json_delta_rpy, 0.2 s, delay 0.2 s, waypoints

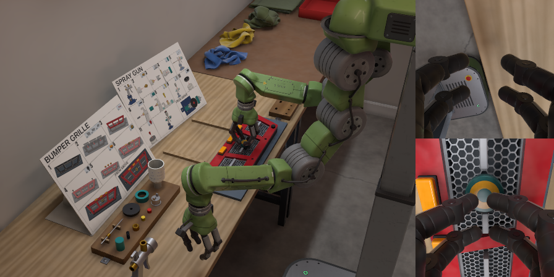R 447 -108 77, 0 0 -100, -100 0 0, 7, tips 18 -13 144, 18 10 144, -18 12 143, -18 -11 144. L 346 481 117, 0 0 -100, 96 -27 0, 29, tips 18 23 146, 18 -23 146, -18 -23 146, -18 23 146. Base. Camera -100 1379 1209, 35 -74 -58, -91 -42 0

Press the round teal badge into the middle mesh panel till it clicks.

{"right": {"position": {"x": 0.0, "y": 0.0, "z": -12.0}, "rotation": {"roll": 0.1, "pitch": -0.1, "yaw": 0.0}, "grip": 0.14, "thumb": {"thumb_x": 0.0, "thumb_y": -3.9, "thumb_z": 2.0}, "index": {"index_x": 0.0, "index_y": 7.2, "index_z": 2.7}, "middle": {"middle_x": 0.0, "middle_y": 5.7, "middle_z": 3.2}, "ring": {"ring_x": 0.0, "ring_y": -6.0, "ring_z": 2.8}}, "left": {"position": {"x": 0.1, "y": -0.7, "z": 0.4}, "rotation": {"roll": -0.3, "pitch": 0.1, "yaw": -0.1}, "thumb": {"thumb_x": 0.0, "thumb_y": 0.1, "thumb_z": 0.0}, "index": {"index_x": 0.0, "index_y": -0.8, "index_z": 0.0}, "middle": {"middle_x": 0.0, "middle_y": -0.8, "middle_z": 0.4}, "ring": {"ring_x": 0.0, "ring_y": 0.8, "ring_z": 0.4}}}
